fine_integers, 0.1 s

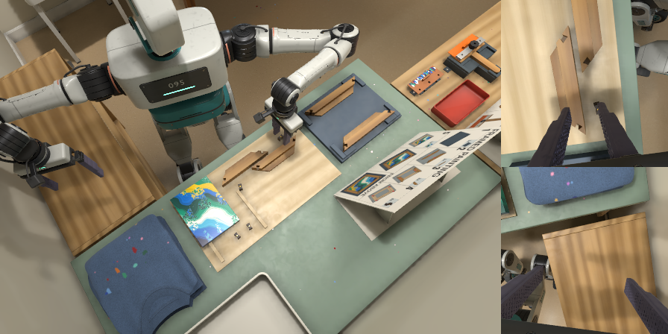R 310 -370 206, 0 0 -100, 0 -100 0, 128. L 313 285 92, 0 1 -100, -94 -35 0, 42. Base. Camera 764 84 1027, -37 6 -93, 29 95 -5
31023,-36964,20584,31411,-31,4,12800,31329,28492,9220,-25762,17881,133,4229,0,0,0

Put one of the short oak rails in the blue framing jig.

31036,-36953,20640,31423,-31,7,12800,32192,22611,9220,-25802,17895,23,4229,0,-1,2
